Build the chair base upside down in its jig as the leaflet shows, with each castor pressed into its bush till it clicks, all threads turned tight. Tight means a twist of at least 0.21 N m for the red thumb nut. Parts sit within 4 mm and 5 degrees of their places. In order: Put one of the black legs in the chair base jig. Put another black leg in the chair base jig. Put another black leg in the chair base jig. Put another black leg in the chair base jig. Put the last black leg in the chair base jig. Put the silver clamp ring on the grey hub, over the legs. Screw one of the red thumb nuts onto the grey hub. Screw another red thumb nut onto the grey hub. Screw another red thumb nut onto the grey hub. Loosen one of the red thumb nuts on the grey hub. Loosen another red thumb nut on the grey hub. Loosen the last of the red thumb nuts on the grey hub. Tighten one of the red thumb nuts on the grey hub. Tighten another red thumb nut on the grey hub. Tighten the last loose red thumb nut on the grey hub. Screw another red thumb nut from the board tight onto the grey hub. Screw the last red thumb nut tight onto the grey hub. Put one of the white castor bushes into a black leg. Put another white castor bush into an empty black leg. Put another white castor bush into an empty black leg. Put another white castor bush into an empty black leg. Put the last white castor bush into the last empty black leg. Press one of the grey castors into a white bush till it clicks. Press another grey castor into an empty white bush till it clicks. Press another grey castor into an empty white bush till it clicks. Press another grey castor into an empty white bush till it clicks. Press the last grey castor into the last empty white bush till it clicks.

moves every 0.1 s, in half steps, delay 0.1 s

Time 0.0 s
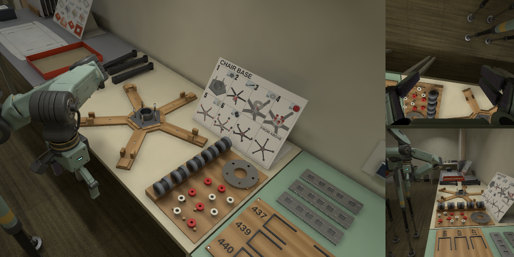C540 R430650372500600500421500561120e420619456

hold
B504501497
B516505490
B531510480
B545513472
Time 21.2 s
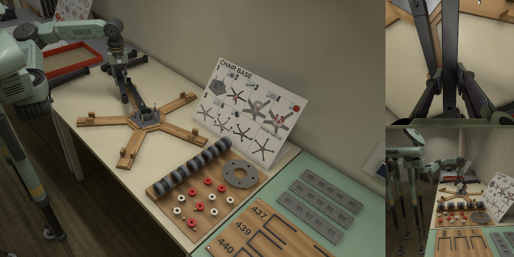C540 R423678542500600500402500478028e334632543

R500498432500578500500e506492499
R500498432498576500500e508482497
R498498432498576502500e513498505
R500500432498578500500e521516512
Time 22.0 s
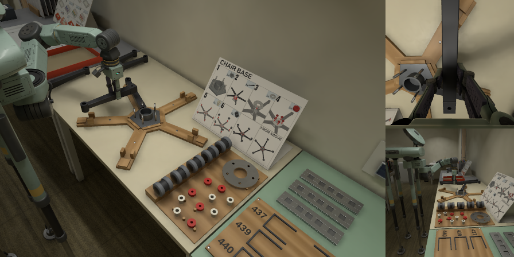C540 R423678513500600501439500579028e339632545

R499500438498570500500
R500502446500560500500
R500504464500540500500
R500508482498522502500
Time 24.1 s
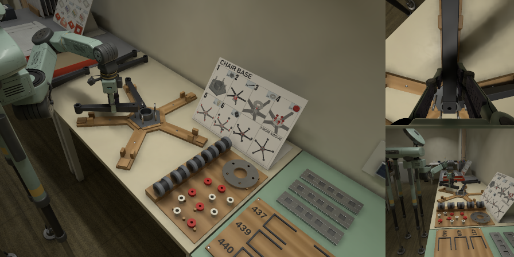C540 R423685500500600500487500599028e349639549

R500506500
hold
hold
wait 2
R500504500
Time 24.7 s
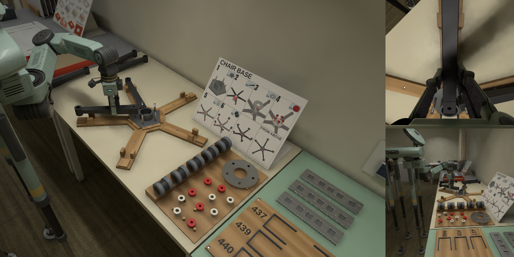C540 R423687500500600500487500599028e348640549

R500512500
R500526500
R500534500
R500530500
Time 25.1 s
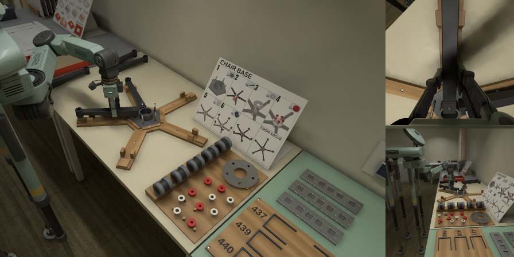C540 R423691500500600500487500599028e348641549

R500518500
hold
hold
hold
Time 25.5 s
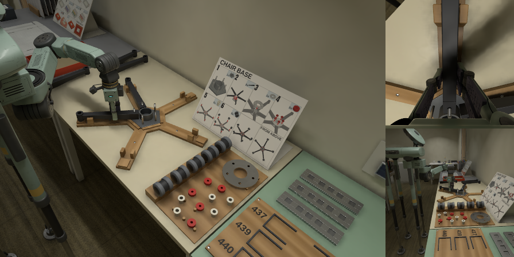C540 R423694500500600500487500599028e348644549

R500500500500500500510
R500500500500500500509
hold
hold
hold
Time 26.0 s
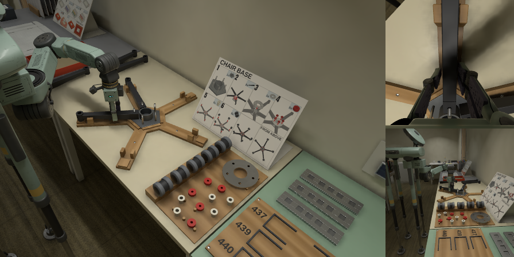C540 R423694500500600500487500599037e348644549

hold
R500488500
R500474500e498478496
R500456502500498500500e497470494
R499446508500494500500
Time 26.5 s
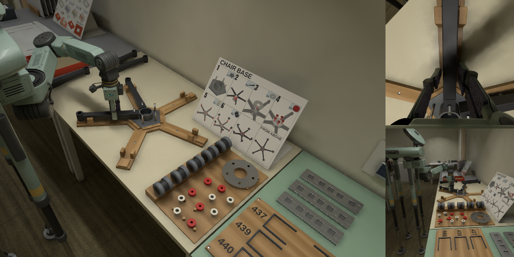C540 R423692500500600500487500599037e348642549

R497458525500478500500
R495480545500458500500
R495494575500432500500
R493498593500412500500
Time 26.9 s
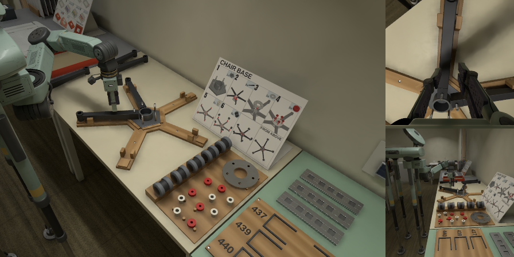C540 R422684504500600500472500596037e344637547

R490500606500402500500
R489500612500398500500
R491500614500396500500e461472478
R491500612502396502500
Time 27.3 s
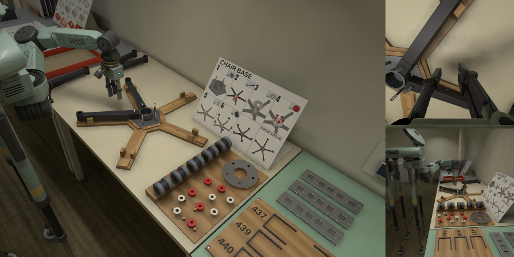C540 R421683525500600499419501559037e333635543

R491500610502396502500
R491500612502396500500
R491500612502396500500
R491500614502396500500
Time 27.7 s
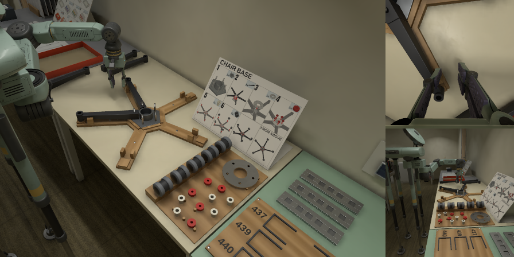C540 R419683548500600499401500489037e329629540

R491502614502396500500
R491504612502398500500
R491506612502396500500
R493510610502398500500
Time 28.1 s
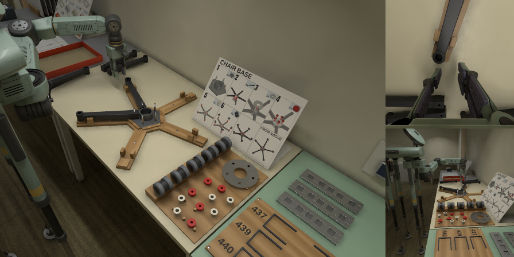C540 R416684571500600499435499424037e332626541

R493514614502394502500
R493516612502396502500
R494516607504400502500
R494516603504404500500
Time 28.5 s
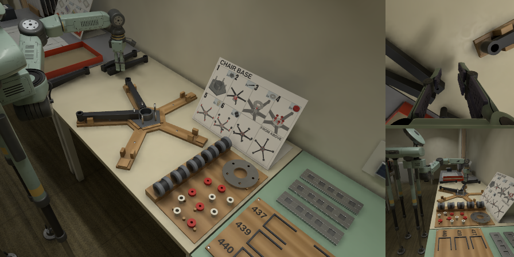C540 R414686594500600498504498400037e340627544

R495514593502414500500
R496510573502432500500
R499506546502456500500
R501504522502478500500
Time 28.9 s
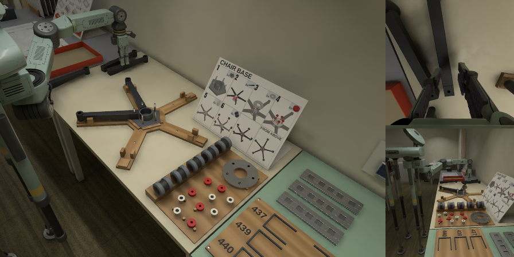C540 R413689612500600499556499417037e352630547

R501502508
hold
hold
hold
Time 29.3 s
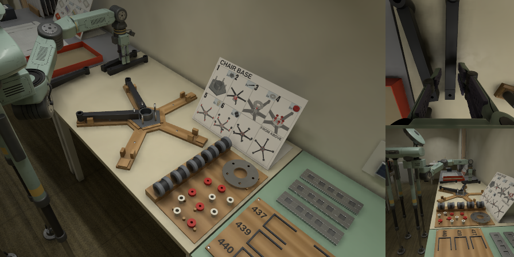C540 R412689616500600499568499427037e354631548

hold
R502506498502502500500
R504518496502504500500
R502536496
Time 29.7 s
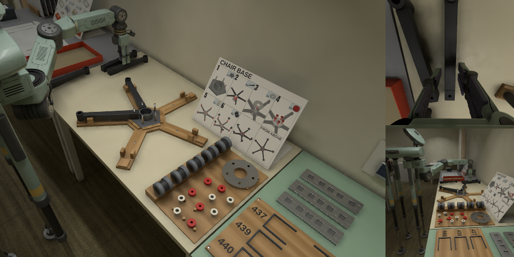C540 R413690616500600500567500426037e354631548

R500548500
R500542500
R500528500
R500512500
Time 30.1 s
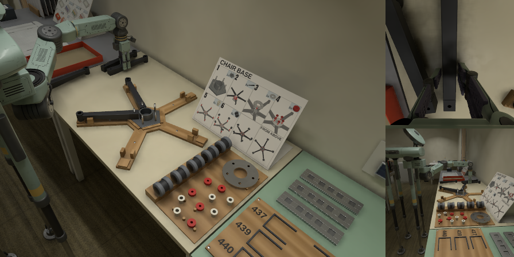C540 R413698616500600500567500425037e352635548

hold
hold
R500500500500500500463
hold
hold
